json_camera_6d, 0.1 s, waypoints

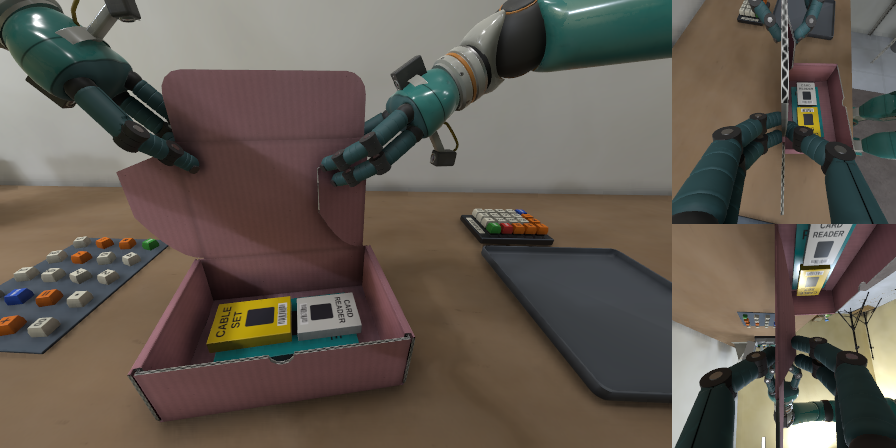R -1 -70 301, -83 54 13, 16 47 -87, 14, tips 0 -14 143, 12 16 145, -12 19 145. L -163 -72 278, 64 64 42, 10 47 -88, 0, tips 0 7 145, 12 -8 146, -12 -7 146. Base. Head 0 28. Camera 274, 0 -88 -47
{"right": {"position": [-0.001, -0.070, 0.301], "rotation": [0.534, 0.699, 0.476, 0.165, 0.466, -0.870], "gripper": 0.014, "thumb": [0.000, -0.014, 0.143], "index": [0.012, 0.016, 0.145], "middle": [-0.012, 0.019, 0.145]}, "left": {"position": [-0.163, -0.072, 0.278], "rotation": [0.759, -0.607, -0.237, 0.102, 0.469, -0.877], "gripper": 0.000, "thumb": [0.000, 0.007, 0.145], "index": [0.012, -0.008, 0.146], "middle": [-0.012, -0.007, 0.146]}, "base": [0.000, 0.000, 0.000], "head": [0.002, 0.489]}

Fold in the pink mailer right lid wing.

{"right": {"position": [0.000, -0.071, 0.301], "rotation": [0.533, 0.698, 0.478, 0.168, 0.466, -0.869], "gripper": 0.000, "thumb": [0.000, -0.005, 0.140], "index": [0.012, 0.006, 0.142], "middle": [-0.012, 0.013, 0.144]}, "left": {"position": [-0.163, -0.073, 0.278], "rotation": [0.758, -0.609, -0.233, 0.109, 0.470, -0.876], "gripper": 0.000, "thumb": [0.000, -0.013, 0.134], "index": [0.012, 0.009, 0.138], "middle": [-0.012, 0.008, 0.139]}, "base": [0.000, 0.000, 0.000], "head": [0.013, 0.487]}
